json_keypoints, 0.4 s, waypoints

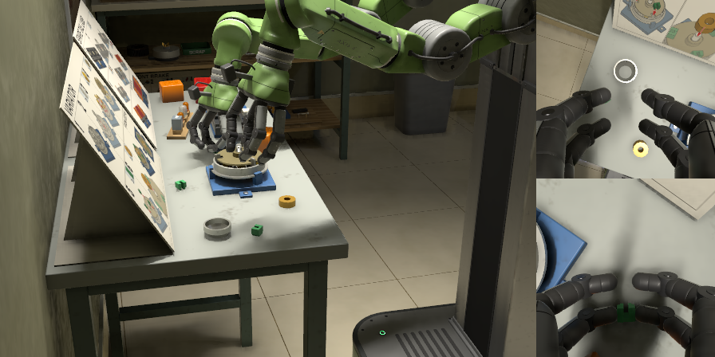R 600 -12 17, 25 18 -95, 59 -81 0, 12, tips 18 -14 131, 18 14 131, -18 16 132, -18 -16 131. L 571 309 142, 32 11 -94, 33 -95 0, 30, tips 18 23 147, 18 -23 147, -18 -24 147, -18 23 147. Base. Camera 748 1464 605, -17 -90 -40, -98 19 -1
{"right": {"points": [570.0, -33.5, 131.4, 590.1, 1.1, 17.2, 609.3, -25.0, 17.2], "thumb": [18.4, -14.5, 130.7], "index": [18.4, 13.8, 130.5], "middle": [-18.4, 16.0, 131.6], "ring": [-18.4, -15.8, 131.3]}, "left": {"points": [531.7, 296.5, 254.8, 578.7, 285.7, 142.1, 562.5, 332.8, 141.9], "thumb": [18.4, 22.9, 146.8], "index": [18.4, -22.9, 146.6], "middle": [-18.4, -23.5, 147.2], "ring": [-18.4, 22.8, 147.0]}, "base": [0.0, 0.0, 0.000]}

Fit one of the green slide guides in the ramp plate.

{"right": {"points": [571.2, -32.8, 132.6, 591.3, 1.8, 18.3, 610.5, -24.3, 18.3], "thumb": [18.4, -13.9, 130.6], "index": [18.4, 14.1, 130.7], "middle": [-18.4, 13.1, 130.7], "ring": [-18.4, -12.7, 130.7]}, "left": {"points": [531.9, 296.7, 254.7, 578.9, 285.9, 142.0, 562.6, 333.1, 141.7], "thumb": [18.4, 23.4, 146.8], "index": [18.4, -22.9, 146.5], "middle": [-18.4, -22.9, 146.9], "ring": [-18.4, 22.9, 147.0]}, "base": [0.0, 0.1, 0.000]}
